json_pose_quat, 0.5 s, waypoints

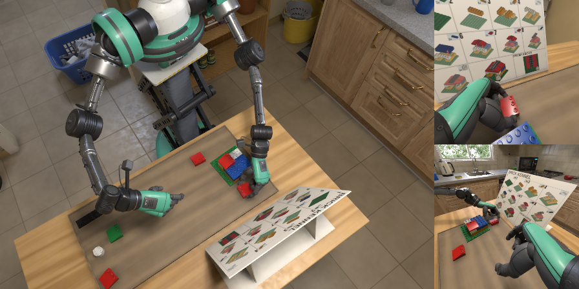R 481 -372 1060, -27 50 -82, 88 48 0, 39, tips 15 10 124, 15 84 125, 6 44 74, -10 40 66, -21 39 60. L 599 -145 923, -12 -56 -82, -98 22 0, 27, tips 15 -17 124, 15 -74 125, 6 -44 71, -10 -40 63, -21 -39 57. Base. Camera 892 -485 2014, -40 31 -86, 66 75 -4
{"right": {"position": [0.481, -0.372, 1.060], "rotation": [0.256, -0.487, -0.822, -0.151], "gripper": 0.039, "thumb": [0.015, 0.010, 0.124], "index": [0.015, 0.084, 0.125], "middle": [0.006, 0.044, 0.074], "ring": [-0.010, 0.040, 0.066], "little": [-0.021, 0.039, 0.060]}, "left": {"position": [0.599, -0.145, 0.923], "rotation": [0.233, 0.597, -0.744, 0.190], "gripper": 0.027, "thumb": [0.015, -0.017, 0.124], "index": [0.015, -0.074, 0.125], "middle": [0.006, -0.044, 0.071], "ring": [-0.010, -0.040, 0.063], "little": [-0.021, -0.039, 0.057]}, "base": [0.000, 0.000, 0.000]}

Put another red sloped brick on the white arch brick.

{"left": {"position": [0.546, -0.114, 1.005], "rotation": [0.229, 0.620, -0.724, 0.199], "gripper": 0.012, "thumb": [0.016, -0.038, 0.120], "index": [0.017, -0.054, 0.120], "middle": [0.006, -0.044, 0.065], "ring": [-0.010, -0.041, 0.057], "little": [-0.021, -0.040, 0.053]}}
